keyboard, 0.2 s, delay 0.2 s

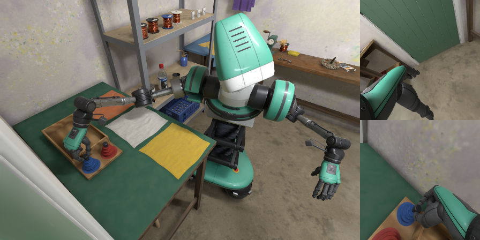R -406 619 448, 0 100 0, -47 0 -89, 7, tips 15 31 124, 16 62 125, 7 45 62, -10 42 56, -22 42 51. L 622 804 411, 0 100 0, 39 0 92, 96, tips 15 12 123, 21 -106 124, 4 -106 125, -13 -107 122, -28 -104 102. Base. Camera 1488, -1 68 73, 100 1 0

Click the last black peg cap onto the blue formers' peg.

R> f1 s1 x7
